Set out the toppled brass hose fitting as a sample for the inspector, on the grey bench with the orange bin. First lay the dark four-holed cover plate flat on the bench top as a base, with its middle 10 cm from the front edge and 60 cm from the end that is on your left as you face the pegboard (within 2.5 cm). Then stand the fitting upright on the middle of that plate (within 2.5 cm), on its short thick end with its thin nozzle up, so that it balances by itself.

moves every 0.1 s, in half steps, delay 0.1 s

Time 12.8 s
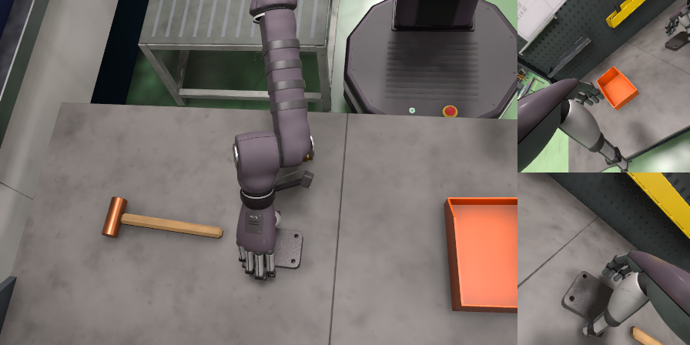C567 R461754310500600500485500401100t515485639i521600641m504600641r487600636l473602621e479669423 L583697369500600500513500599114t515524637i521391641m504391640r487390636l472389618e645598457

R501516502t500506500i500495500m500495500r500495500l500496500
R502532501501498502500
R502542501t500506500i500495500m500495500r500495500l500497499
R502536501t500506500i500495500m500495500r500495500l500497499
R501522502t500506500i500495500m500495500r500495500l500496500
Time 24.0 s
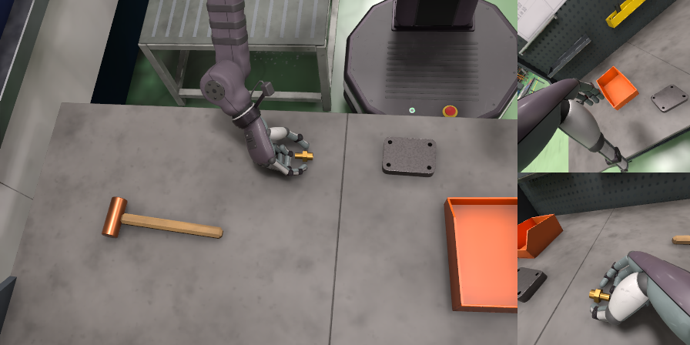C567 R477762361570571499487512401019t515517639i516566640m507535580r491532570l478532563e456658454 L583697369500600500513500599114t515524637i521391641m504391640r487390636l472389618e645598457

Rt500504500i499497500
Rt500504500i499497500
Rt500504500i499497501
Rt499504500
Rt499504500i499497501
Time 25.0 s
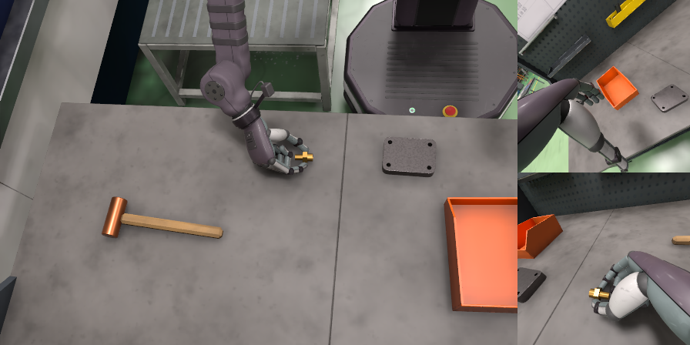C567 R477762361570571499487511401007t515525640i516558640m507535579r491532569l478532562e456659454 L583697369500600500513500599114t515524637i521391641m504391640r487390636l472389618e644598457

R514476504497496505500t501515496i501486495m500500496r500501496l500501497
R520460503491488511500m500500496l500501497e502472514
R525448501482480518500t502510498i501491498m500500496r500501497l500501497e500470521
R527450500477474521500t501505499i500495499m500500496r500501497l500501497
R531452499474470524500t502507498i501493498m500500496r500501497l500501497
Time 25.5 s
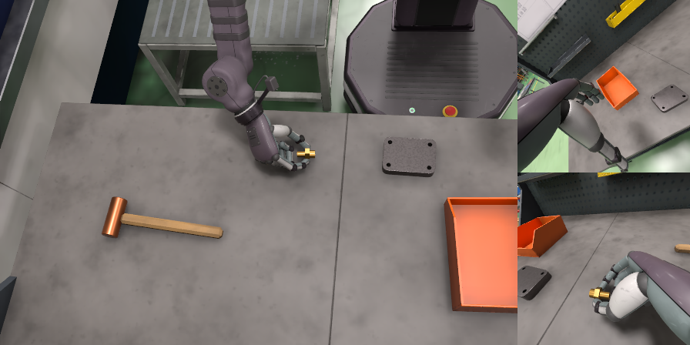C567 R479758362566575500492507401005t515526639i516558640m507536572r491533563l478533557e456655456 L583697369500600500513500599114t515524637i521391641m504391640r487390636l472389618e645598457

R534456501472468525500t501509498i501491497m500501496r500501497l500501497
R537458499472468525500t501511497i501489496r500501497
R542464500472468525500t501512497i501488495m500501498l499501498
R544468500472468527500t502514497i502487495m500501499r500502498l499501499
R548472500471468527500i502486495m500501499e492500521
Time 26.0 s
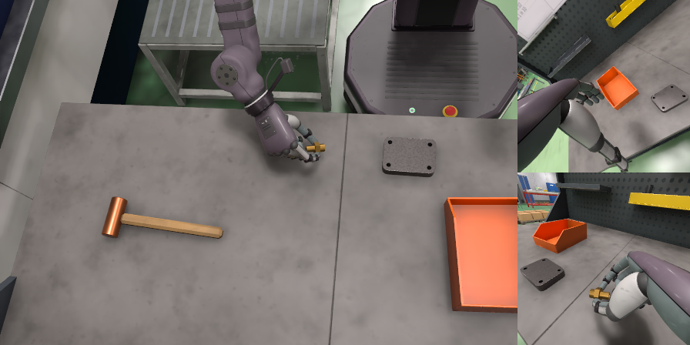C567 R485750361552585497515488402006t515526639i515557640m507537567r491535559l477535552e456651460 L583697369500600500513500599114t515524637i521391641m504391640r487390636l472389618e645598457

R548476500471470527500t502515496
R551482502472470525500e493504512
R552486501472468525500e495504506
R554490501472468525500e495508504
R552494501472468525500e495510504
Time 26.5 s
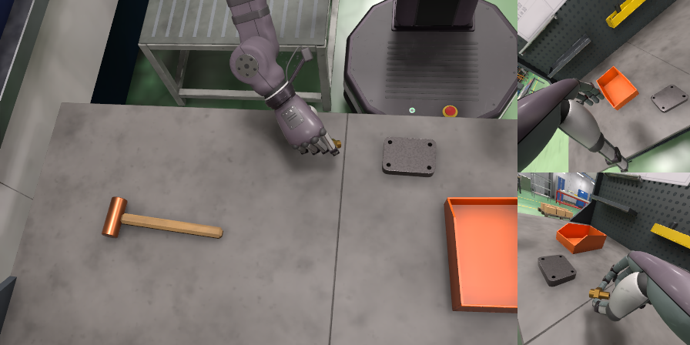C567 R494746361537592489540473412006t515527639i516557640m507538566r491537557l477535552e455650464 L583697369500600500513500599114t515524637i521391641m504391640r487390636l472389618e645598457

R552496501472468525500e494512502
R553498503472468527500e494514502
R555498503472470527500e496514499
R553498503472470527500e495518497
R553498503472468525500e496514495
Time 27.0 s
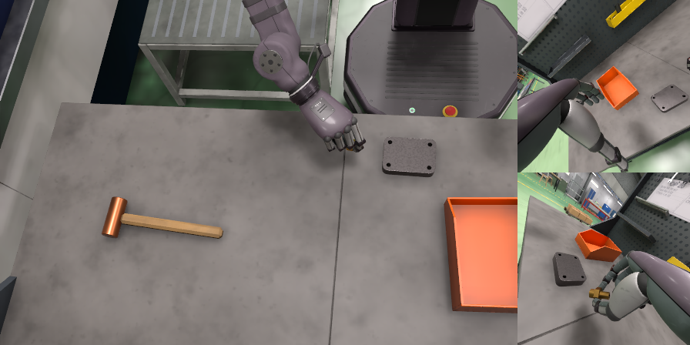C567 R504746360523595476565467431006t515527639i516557640m507538566r491537557l477535552e453653465 L583697369500600500513500599114t515524637i521391641m504391640r487390636l472389618e644598457

R551498502472468525500e494518495
R551498502470468526500e496520493
R551498502471468527500e496520493
R551500504472470527500e497522490
R553500503472470527500e499522488
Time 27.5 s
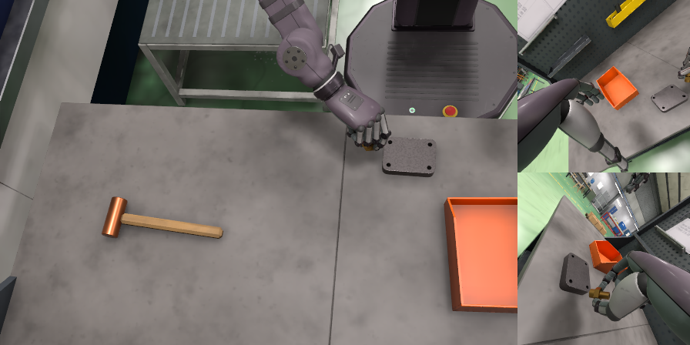C567 R514746359512591461584469455006t515527639i516557640m507538566r491537557l477535552e452657464 L583697369500600500513500599114t515524637i521391641m504391640r487390636l472389618e644598457

R551502504472468525500
R551502504472468525500
R549506502472468527500
R549508502472468527500
R547512503472470527500
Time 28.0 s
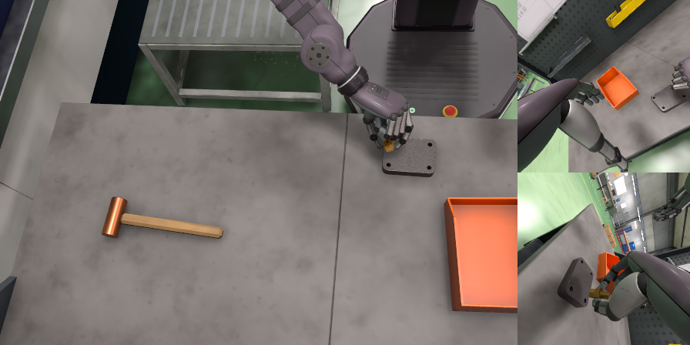C567 R524746359506583445596480481006t515527639i516557640m507538566r491537557l477535552e452662462 L583697369500600500513500599114t515524637i521391641m504391640r487390636l472389618e644598457

R542516502472470525500
R540522503477476519500
R534528501485482513500e497552488
R527528500492490509500e497548490
Re498532494
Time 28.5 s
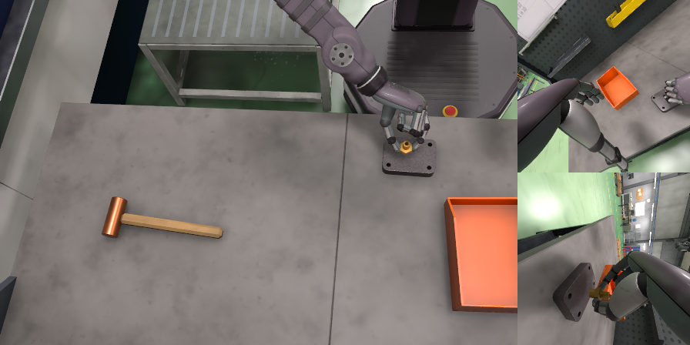C567 R533750358506573432600494502006t515527639i516557640m507538566r491537557l477535552e451670458 L583697369500600500513500599114t515524637i521391641m504391640r487390636l472389618e645598457

R510510505
hold
hold
hold
hold
R501502502
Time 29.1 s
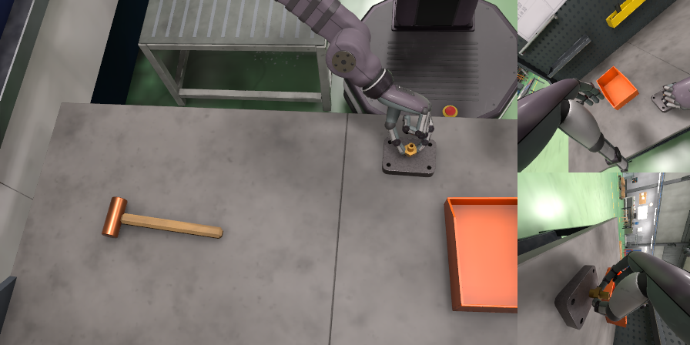C567 R535752358506572431600497505006t515527639i516557640m507538566r491537557l477535552e451675458 L583697369500600500513500599114t515524637i521391641m504391640r487390636l472389618e644598457

R501506502
R501508502
R501508502
R502508501
R502508501
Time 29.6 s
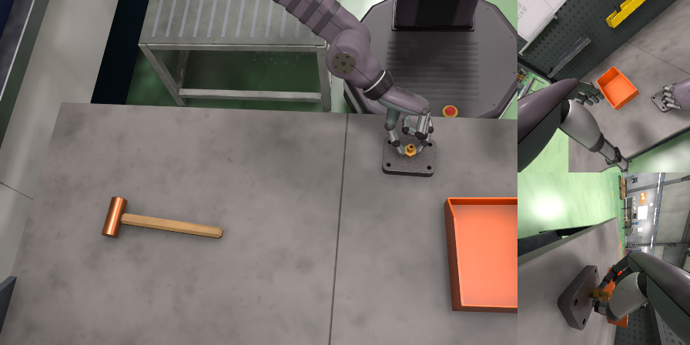C567 R535754358506572431600497505006t515527639i516557640m507538566r491537557l477535552e451676458 L583697369500600500513500599114t515524637i521391641m504391640r487390636l472389618e644598457

hold
R501498502
hold
hold
hold
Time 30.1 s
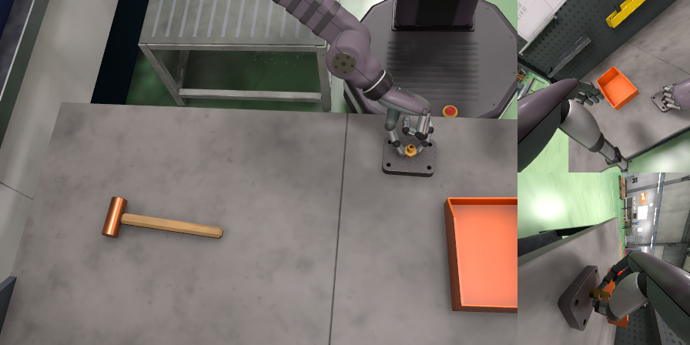C567 R535754358506572431600497505006t515527639i515557640m507538566r491537557l477535552e451677458 L583697369500600500513500599114t515524637i521391641m504391640r487390636l472389618e644598457

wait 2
Rt501509498i501491497
Rt500502499i500498499
Rt500498500i500501500
R500498500t500497500i500503500
Rt500494500i500507500m500499501r500499501l500499501
Rt500487500i500514500m500499506r500498506l501498505
Rt501489500i500510500m500499507r500496508l501498505
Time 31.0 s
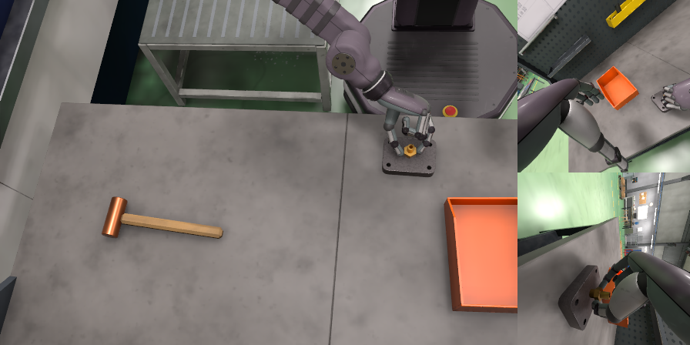C567 R535754358506572431600497505014t514521639i515563640m507537566r491536558l477535553e451676458 L583697369500600500513500599114t515524637i521391641m504391640r487390636l472389618e644598457

Rt501494500m500499507r500497508l501499506
Rm500499507r500498506l500499506
Rm500499506
R501496504r500500502l500499503
R501486510m500500502r500500501
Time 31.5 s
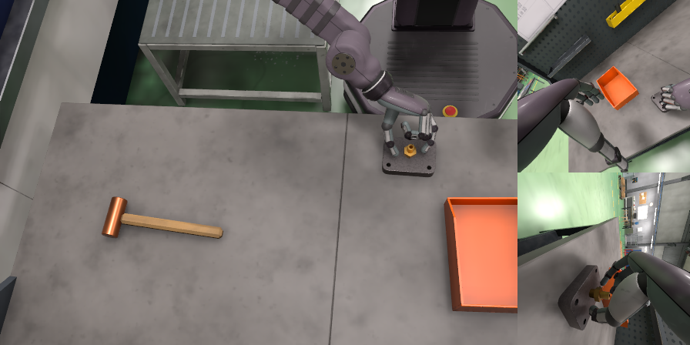C567 R535754358506572431600497505026t515512639i515571640m507535578r491532569l478532562e451676457 L583697369500600500513500599114t515524637i521391641m504391640r487390636l472389618e644598457

R500470521r500500501
R499450534
R498430542
R497414547
R499404546
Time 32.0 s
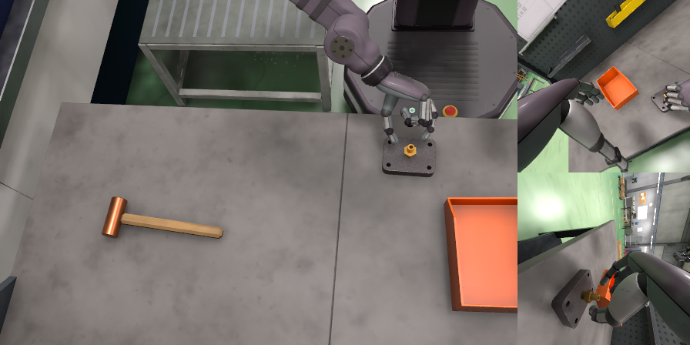C567 R534745363506572431600497505026t515512639i515571640m507535579r491532570l478532563e450670462 L583697369500600500513500599114t515524637i521391641m504391640r487390636l472389618e644598457

R499410540
R501428531
R501456518
hold
hold
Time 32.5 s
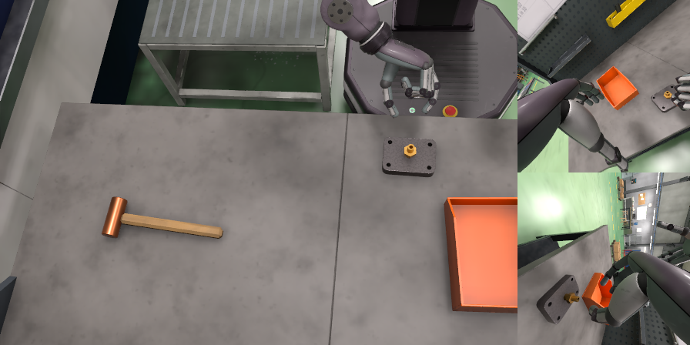C567 R534730370506572431600497505026t515512639i515571640m507535579r491532570l478532563e452652470 L583697369500600500513500599114t515524637i521391641m504391640r487390636l472389618e644598457

hold
hold
hold
hold
hold
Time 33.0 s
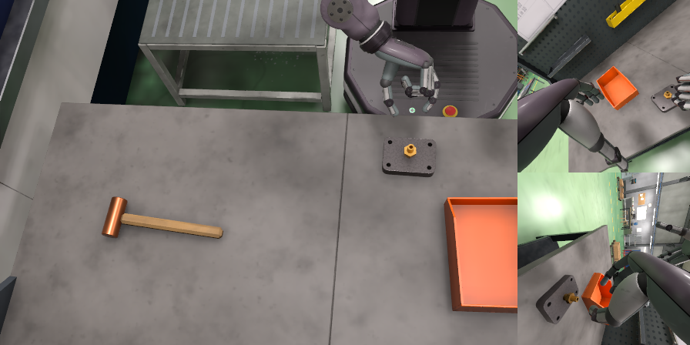C567 R534730370506572431600497505026t515512639i515571640m507535579r491532570l478532563e452651471 L583697369500600500513500599114t515524637i521391641m504391640r487390636l472389618e644598457

hold
hold
hold
hold
hold
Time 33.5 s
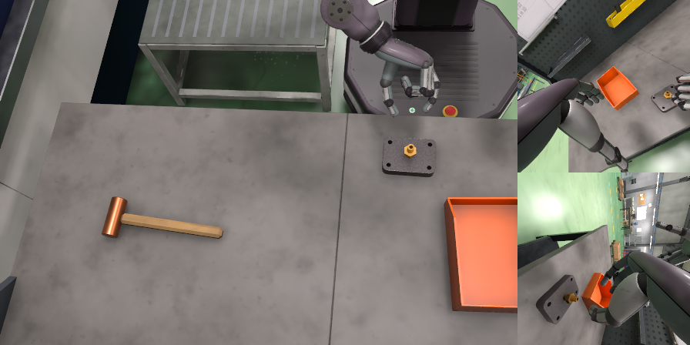C567 R534730370506572431600497505026t515512639i515571640m507535579r491532570l478532563e452651471 L583697369500600500513500599114t515524637i521391641m504391640r487390636l472389618e644598457

done
